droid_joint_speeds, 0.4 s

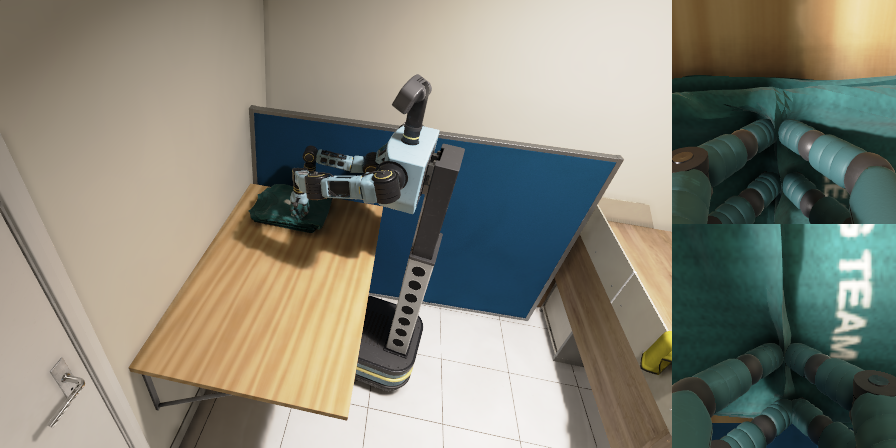R joints 31 8 -17 68 16 -96 2, 536 -207 71, 0 0 -100, 98 18 0, 0, tips 19 -8 132, 19 8 132, -19 9 130, -19 0 130. L joints 72 0 -106 54 -96 66 69, 501 -15 72, 0 0 -100, 98 18 0, 0, tips 19 4 132, 19 -11 132, -19 -9 133, -19 6 132. Torso joints 799. Base. Camera -122 1400 1259, 23 -75 -62, -93 -35 8

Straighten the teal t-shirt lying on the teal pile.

[-0.10, 0.04, 0.01, 0.17, 0.01, -0.06, 0.02, 1.00, 0.000, 0.000, 0.000, 0.000, 0.000, 0.000, 0.000, 0.000, 0.000, 0.000, 0.000, 0.000, 0.02, 0.04, -0.02, 0.15, -0.03, 0.00, 0.11, 1.00, 0.000, 0.000, 0.000, 0.000, 0.000, 0.000, 0.000, 0.000, 0.000, 0.000, 0.000, 0.000, 0.000, 0.000, 0.000, 0.000]
